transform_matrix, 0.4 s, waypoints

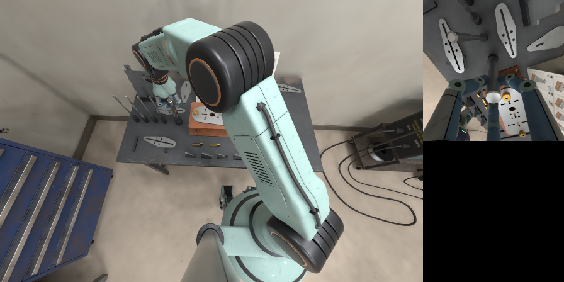R 431 426 944, 0 0 -100, 63 -78 0, 19, tips 0 -17 146, 14 8 146, -16 10 146. Base. Camera 30 214 1500, 37 2 -93, 5 -100 0
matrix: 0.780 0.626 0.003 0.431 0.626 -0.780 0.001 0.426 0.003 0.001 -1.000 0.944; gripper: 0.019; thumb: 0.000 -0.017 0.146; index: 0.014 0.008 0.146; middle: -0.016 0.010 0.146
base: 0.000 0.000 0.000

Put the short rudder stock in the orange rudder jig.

matrix: 0.780 0.626 0.004 0.431 0.626 -0.780 0.001 0.398 0.004 0.001 -1.000 1.046; gripper: 0.004; thumb: 0.000 -0.001 0.138; index: -0.004 -0.003 0.135; middle: 0.003 -0.002 0.135
